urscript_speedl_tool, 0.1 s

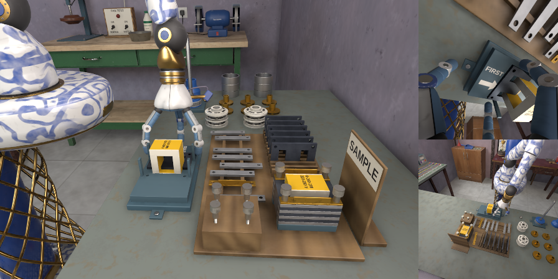R -94 323 588, -2 98 -22, -8 -22 -97, 120, tips 0 -68 146, 59 35 146, -59 34 147. Base. Camera 355, -2 47 88, 100 3 0

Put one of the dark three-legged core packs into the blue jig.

speedl(in_tool([0.000, -0.053, -0.012, 0.00, 0.00, 0.00]), a=5)
rq_move(43)
set_thumb([0.000, 0.025, 0.000])
set_index([-0.025, -0.016, 0.000])
set_middle([0.024, -0.015, -0.001])
set_base([0.000, 0.000, 0.00])
